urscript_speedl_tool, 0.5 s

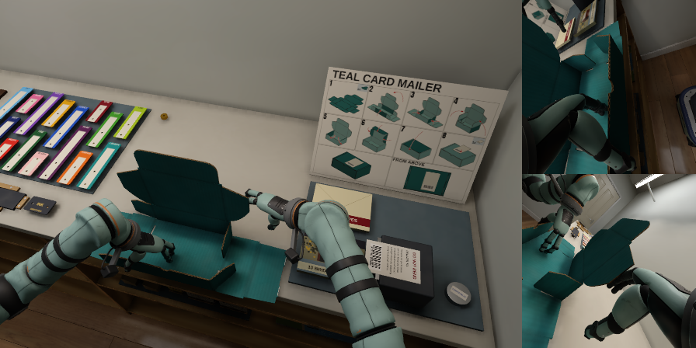R -21 670 406, -31 91 26, -70 -41 58, 66, tips 13 0 105, 18 79 105, 4 79 105. L -281 745 323, -32 94 -13, -84 -34 -41, 81, tips 13 7 103, 18 -88 104, 3 -90 105. Base. Camera 1617, -2 79 62, 100 2 0

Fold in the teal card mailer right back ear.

speedl(in_tool([0.004, -0.070, -0.044, -0.02, 0.01, -0.02]), a=5) # right
rq_move(45) # right
set_thumb([0.000, 0.000, 0.000]) # right
set_index([0.000, 0.000, 0.000]) # right
set_middle([0.000, 0.000, 0.000]) # right
speedl(in_tool([0.000, 0.000, 0.000, 0.00, 0.00, 0.00]), a=5) # left
rq_move(0) # left
set_thumb([0.000, 0.000, 0.000]) # left
set_index([0.000, 0.000, 0.000]) # left
set_middle([0.000, 0.000, 0.000]) # left
set_base([0.000, 0.000, 0.000])
